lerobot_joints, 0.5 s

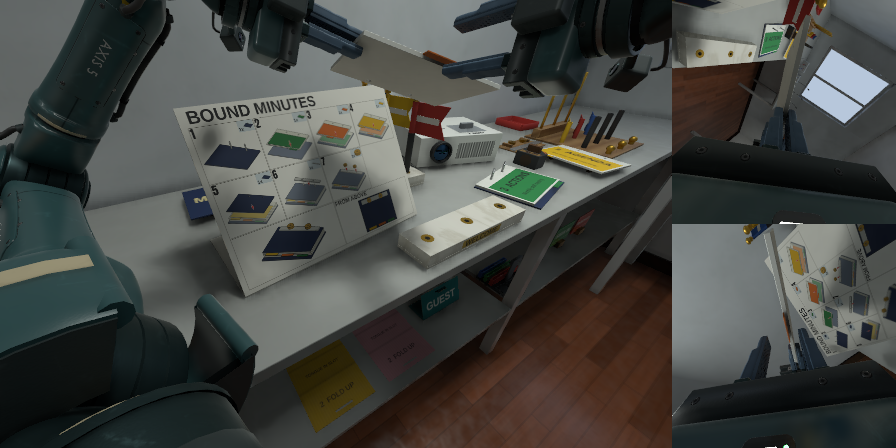R joints 119 9 -91 80 -50 21 99, 470 216 341, 22 95 -21, -40 -11 -91, 40. L joints 119 89 -68 117 -76 65 118, 415 335 344, 85 -40 -34, 41 12 90, 5. Torso joints 185. Base. Head 43 34. Camera 94 61 352, 60 57 -56, 69 -73 0
{"right_j1.pos": 119.5, "right_j2.pos": 9.2, "right_j3.pos": -91.0, "right_j4.pos": 80.0, "right_j5.pos": -49.6, "right_j6.pos": 21.1, "right_j7.pos": 99.2, "right_grip.pos": 36, "left_j1.pos": 119.2, "left_j2.pos": 89.0, "left_j3.pos": -67.6, "left_j4.pos": 116.7, "left_j5.pos": -75.8, "left_j6.pos": 65.3, "left_j7.pos": 118.4, "left_grip.pos": 5, "t1.pos": 184.8, "forward.pos": 0.0, "left.pos": 0.0, "turn_left.pos": 0.0, "pan.pos": 43.3, "tilt.pos": 33.9}

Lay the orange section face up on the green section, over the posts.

{"right_j1.pos": 117.7, "right_j2.pos": 2.3, "right_j3.pos": -92.0, "right_j4.pos": 74.0, "right_j5.pos": -50.1, "right_j6.pos": 19.3, "right_j7.pos": 98.3, "right_grip.pos": 36, "left_j1.pos": 119.2, "left_j2.pos": 89.1, "left_j3.pos": -67.6, "left_j4.pos": 116.8, "left_j5.pos": -75.9, "left_j6.pos": 65.0, "left_j7.pos": 118.3, "left_grip.pos": 0, "t1.pos": 184.8, "forward.pos": -0.1, "left.pos": 0.2, "turn_left.pos": 0.0, "pan.pos": 43.2, "tilt.pos": 33.9}
